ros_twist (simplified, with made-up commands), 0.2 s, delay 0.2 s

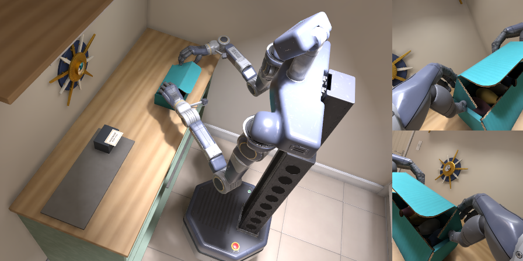R 499 -365 104, 40 56 -73, 65 39 65, 35, tips 15 22 124, 21 74 125, 4 71 125, -12 68 122, -28 69 109. L 499 -150 103, 41 -55 -73, -66 37 -66, 39, tips 14 -21 124, 21 -74 126, 4 -74 125, -12 -69 122, -28 -71 110. Base. Camera 192 903 1234, 8 -62 -78, -94 -31 14

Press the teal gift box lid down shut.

right_twist: {linear: {x: 0.002, y: -0.005, z: 0.008}, angular: {x: 0.00, y: 0.00, z: 0.00}}
right_gripper: {position: 0.038}
right_thumb: {thumb_x: -0.002, thumb_y: -0.012, thumb_z: 0.000}
right_index: {index_x: 0.001, index_y: 0.014, index_z: 0.001}
right_middle: {middle_x: 0.000, middle_y: 0.017, middle_z: -0.001}
right_ring: {ring_x: 0.000, ring_y: 0.010, ring_z: 0.002}
right_little: {little_x: 0.000, little_y: 0.008, little_z: 0.003}
left_twist: {linear: {x: 0.000, y: 0.000, z: 0.000}, angular: {x: 0.00, y: 0.00, z: 0.00}}
left_gripper: {position: 0.038}
left_thumb: {thumb_x: 0.000, thumb_y: 0.000, thumb_z: 0.000}
left_index: {index_x: 0.000, index_y: 0.000, index_z: 0.000}
left_middle: {middle_x: 0.000, middle_y: 0.000, middle_z: 0.000}
left_ring: {ring_x: 0.000, ring_y: 0.000, ring_z: 0.000}
left_little: {little_x: 0.000, little_y: 0.000, little_z: 0.000}
cmd_vel: {linear: {x: 0.000, y: 0.000}, angular: {z: 0.00}}
